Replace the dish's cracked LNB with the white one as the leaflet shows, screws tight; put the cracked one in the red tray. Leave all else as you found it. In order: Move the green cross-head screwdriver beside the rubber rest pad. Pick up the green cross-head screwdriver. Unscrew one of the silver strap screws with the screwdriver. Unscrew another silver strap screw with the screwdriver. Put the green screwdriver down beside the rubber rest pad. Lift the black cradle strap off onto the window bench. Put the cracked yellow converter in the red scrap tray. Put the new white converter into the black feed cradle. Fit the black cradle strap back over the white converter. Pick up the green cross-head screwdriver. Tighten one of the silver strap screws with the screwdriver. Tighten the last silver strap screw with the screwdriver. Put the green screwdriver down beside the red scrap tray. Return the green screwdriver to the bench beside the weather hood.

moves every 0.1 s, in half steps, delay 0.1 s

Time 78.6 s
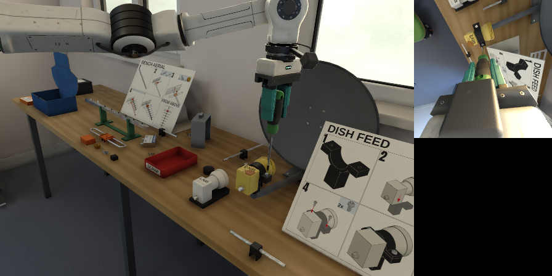C524 R543561419500600500586500551032e462516431

R500500500500622500500
R499500502500622500500
R498500500500622500500e500492502
R498500500500622500500
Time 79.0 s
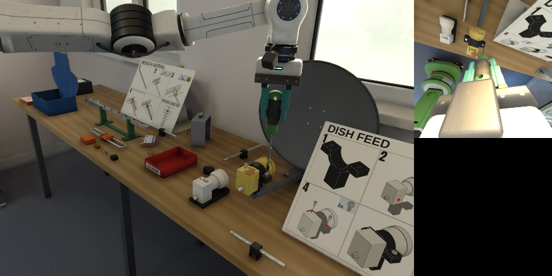C524 R543562419500600500593500464032e462516431

R500500500500622500500
R500500500500622500500
R500498500500622500500
R500500502500622500500
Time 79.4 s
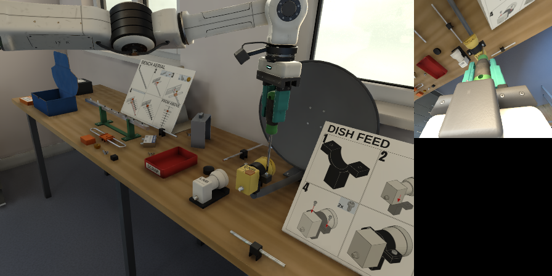C524 R543562419500600500531500405032e462515432

R502502500500622500500
R500500500500622498500e499496504
R500500500500622498500
R500500502500622498500
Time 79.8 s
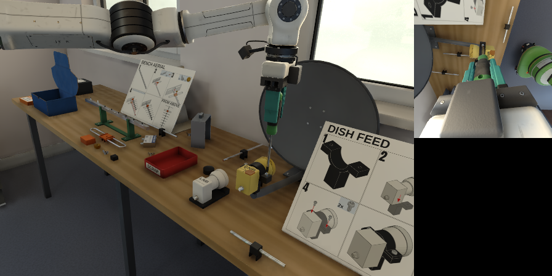C524 R543562419500600500445500417032e462515431

R501502498500622500500
R501500498502622500500
R501500498502622500500
R500508500500622500500
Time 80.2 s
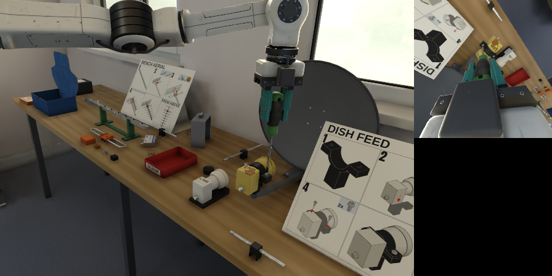C524 R543563419500600500402500480032e462514431

R500514500498606500500e499500504
R500510500500522498500
R500506502500432498500
R500504502500386500500
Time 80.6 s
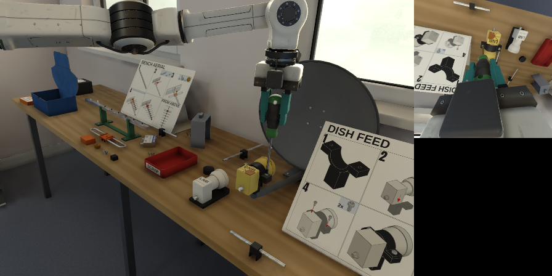C524 R543564419500600500405500532033e462514431

R500504500500376500500
R498504500500376500500
R498504500500376500500
R498504500500376500500
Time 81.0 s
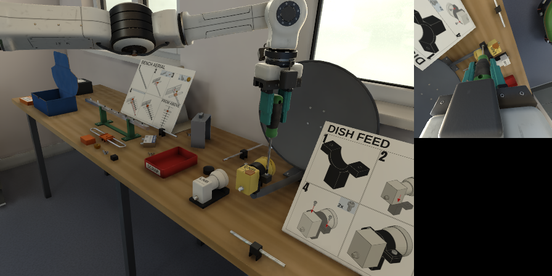C524 R543564419500600500415500448032e462515432

R500504500500374500500e502498500
R500504500500374500500
R498504500500376500500
R498504499500376500500
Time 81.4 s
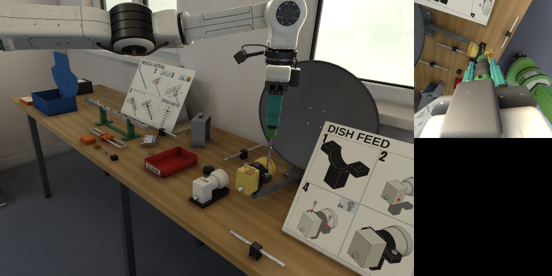C524 R543564419500600500488500401032e462515432

R500504498500374500500
R500504498498374500500
R500504498498376500500
R500504500498376500500
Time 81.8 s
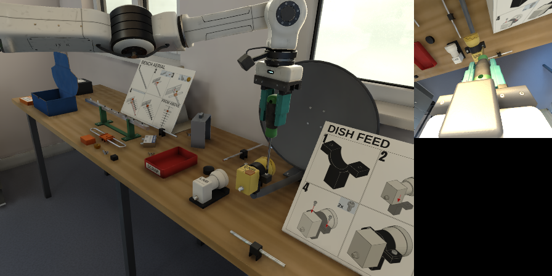C524 R543564419500600500570500429032e462517432

R500504498500374500500e500500500
R500504498500374500500
R502504500498376500500
R502504500498376500500
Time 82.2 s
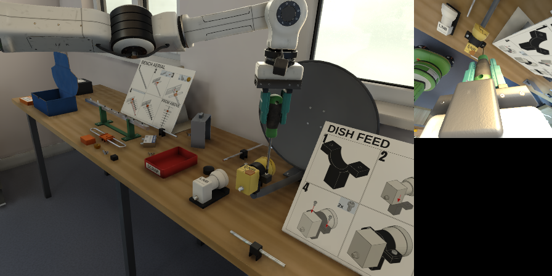C524 R543564419500600501599500511032e462517431

R500504498500376498500
R500504498500374498500
R502504500500382498500
R502504501500424500500
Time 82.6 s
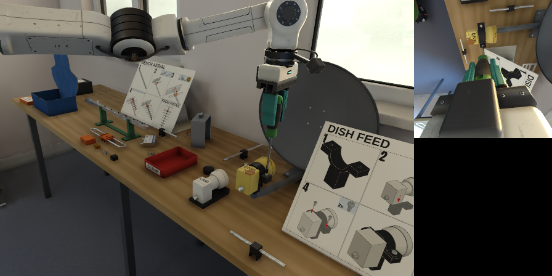C524 R543564419500600500554500584032e462518431

hold
hold
R500504500
R500502500500506500500
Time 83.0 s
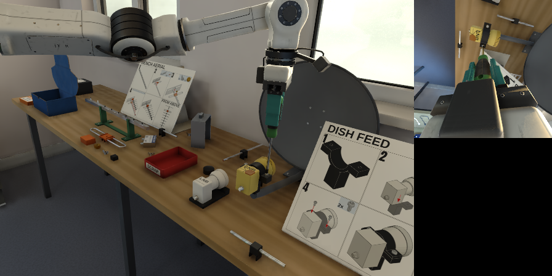C524 R543564419500600500535500594032e462518430

R500490500500548500500
R498480500500592498500e501484506
R498480499500616498500e498484509
R498492500500622500500e499488504
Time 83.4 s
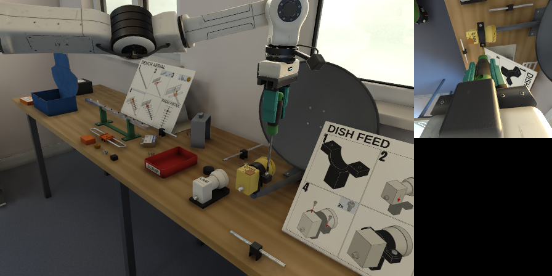C524 R543561419500600500572500569032e462517431

R498500500500622500500
R499500502500622500500
R499498502500622500500
R500500500500622500500
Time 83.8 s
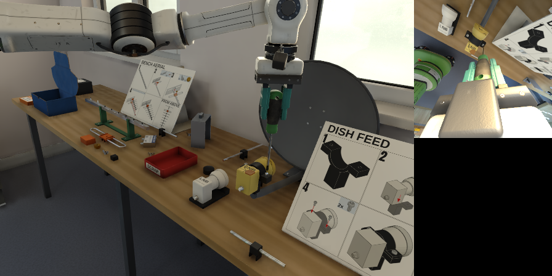C524 R543561419500600500599500486032e462516432

R500500500500622500500
R500500500500622500500
R500500500500622500500
R500500500500622500500e499494502
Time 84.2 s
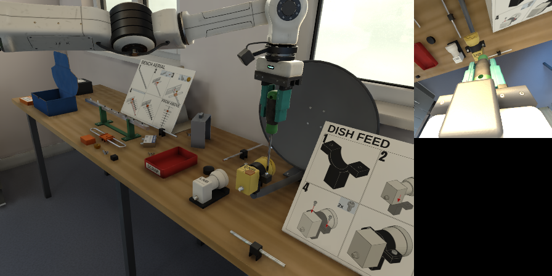C524 R543562419500600500551500414032e462516431

R500500500500622500500
R500500502500622500500
R500502500500622498500
R500500500500622498500
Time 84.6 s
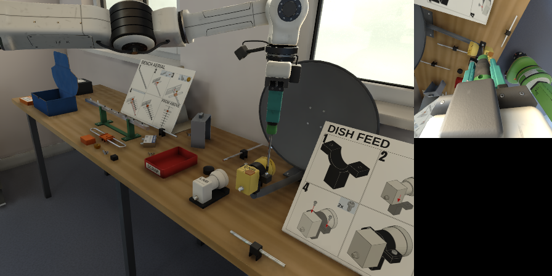C524 R543562419499600500465500406032e462514431

R500500500500622500500
R501500498500622500500e501490498
R502500500500622500500
R502502501500622498500
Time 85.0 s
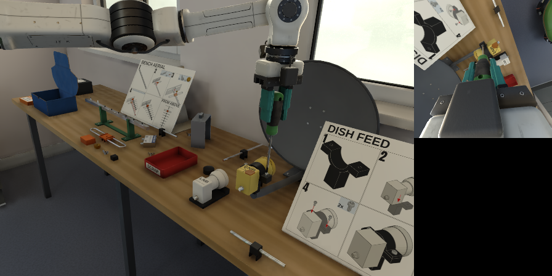C524 R543562419499600500405499469032e462514431

R500508498500622498500
R500514498500606498500
R500510500500524500500
R500504500500432500500
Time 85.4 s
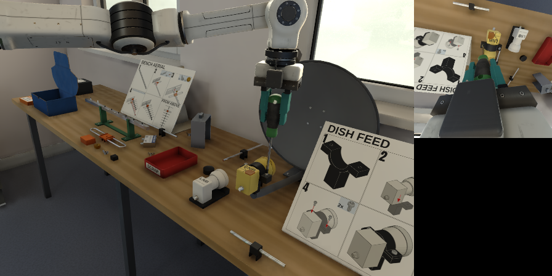C524 R543564419500600500410500544032e462515432

R500504500500386500500
R498504500500376500500e499502504
R498504500500376500500
R499504502500376500500
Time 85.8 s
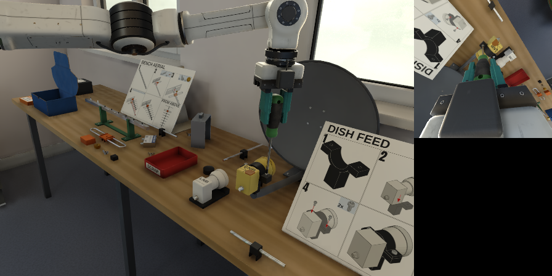C524 R543564419500600500405500468032e462515431

R500504500500374500500
R498504500500374500500
R498504500500376500500
R500504500500376500500e499500502
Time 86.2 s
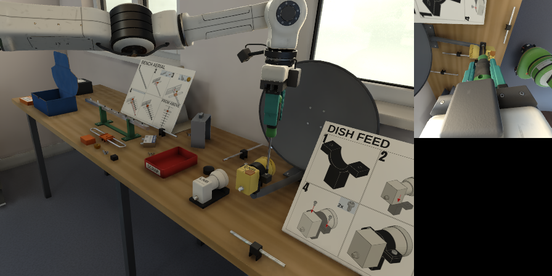C524 R543564419500600500466500406032e462516432

R500504498500374500500
R500504498500374500500
R500504498500376500500
R500504500500376500500
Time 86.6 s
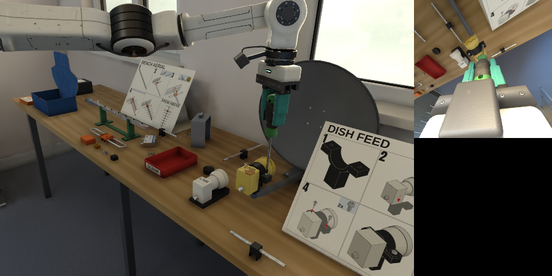C524 R543564419500600501553501415032e462516432

R500504500498374500500
R500504500500374500500
R500504498500376500500
R500504498500376500500e499502502
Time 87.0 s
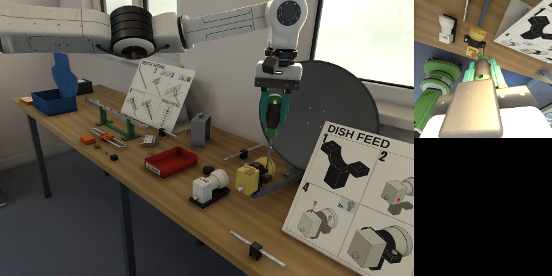C524 R543564419500600500599501488032e462517431

R500504500500374498500
R500504500500374500500
R502504501500374500500
R502502500500392500500
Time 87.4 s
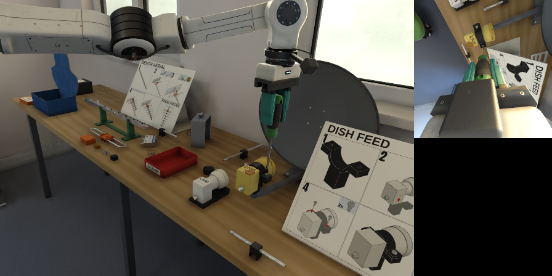C524 R543564419500600500571500570032e462518431

R500490500500474498500
R498480500500564498500
R498480500500610500500
R498492500500620500500
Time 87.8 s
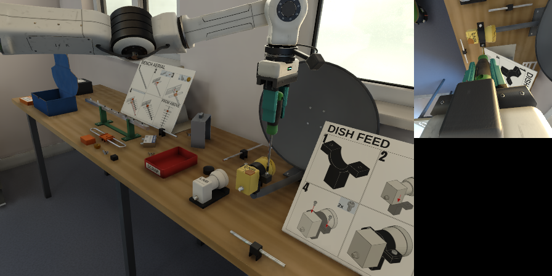C524 R543561419500600500572500569032e462518431

R500500500500622500500e499488504
R499500502500622500500
R499498502500622500500
R500500500500622500500
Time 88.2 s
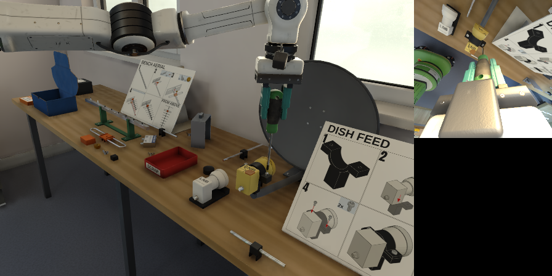C524 R543561419500600500599500487032e462516432

R500502500500622500500
R500500500500622500500
R500500502500622500500
R500500500500622500500
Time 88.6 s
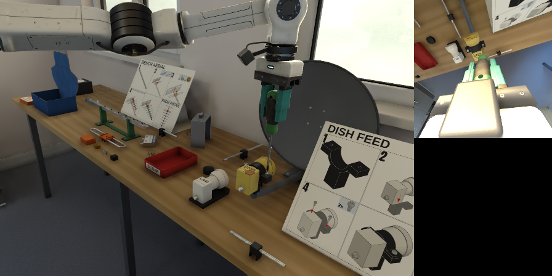C524 R543562419500600500552500414032e462515432

R500500500502622500500
R500500500502622500500e499490504
R500500500500622500500
R500500500500622500500
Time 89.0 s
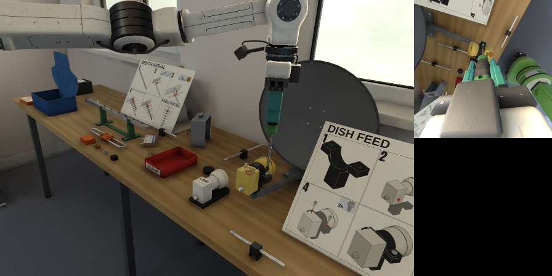C524 R543562419500600501465501406032e462514432

R502500500500622500500
R502500500500622500500
R502500500500622500500
R500502500500622498500
